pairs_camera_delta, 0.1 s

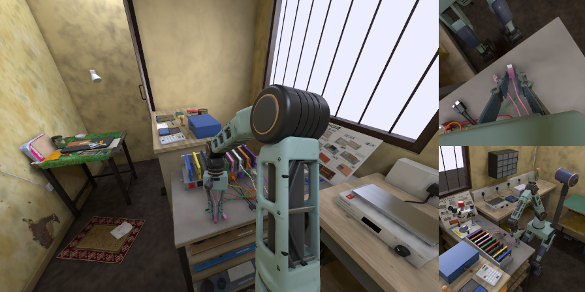R -16 286 617, -1 98 19, -100 -1 2, 20. Base. Camera 1391, 0 -88 -48

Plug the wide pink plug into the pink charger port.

position x=+0 y=+0 z=+1 rotation rx=+0.0 ry=-0.1 rz=+0.0 grip=-10 | base forward=+0 left=+0 turn_left=+0.0
